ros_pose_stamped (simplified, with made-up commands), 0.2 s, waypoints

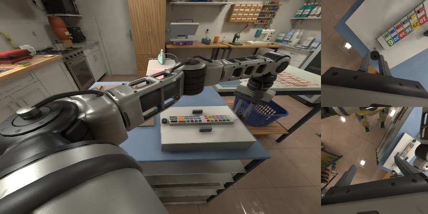R 279 -42 443, 0 0 -100, 0 100 0, 110. L 605 90 106, 1 0 -100, 2 100 0, 24. Base. Head 48 39. Camera 97 64 424, 52 58 -63, 74 -67 0
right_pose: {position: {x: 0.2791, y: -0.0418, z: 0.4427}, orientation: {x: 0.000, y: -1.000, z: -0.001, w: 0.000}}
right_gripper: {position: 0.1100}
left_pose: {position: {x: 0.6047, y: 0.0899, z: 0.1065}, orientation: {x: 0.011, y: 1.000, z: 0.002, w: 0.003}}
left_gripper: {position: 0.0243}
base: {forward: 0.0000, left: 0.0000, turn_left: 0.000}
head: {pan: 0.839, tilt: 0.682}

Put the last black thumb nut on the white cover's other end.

right_pose: {position: {x: 0.2788, y: -0.0418, z: 0.4429}, orientation: {x: 0.000, y: -1.000, z: -0.001, w: 0.000}}
left_pose: {position: {x: 0.5984, y: 0.0888, z: 0.0955}, orientation: {x: 0.011, y: 1.000, z: 0.002, w: 0.003}}
left_gripper: {position: 0.0005}
base: {forward: -0.0001, left: 0.0000, turn_left: 0.000}
head: {pan: 0.839, tilt: 0.680}
